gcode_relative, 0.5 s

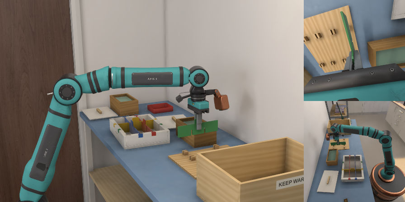R 826 -23 125, 0 0 -100, -32 95 0, 3. Base. Camera 521 -1769 703, 6 97 -25, 100 -7 -3

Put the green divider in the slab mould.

G91 G1 X-88.2 Y79.2 Z17.9 A0.4 B-0.8 C-1.4 S0.0
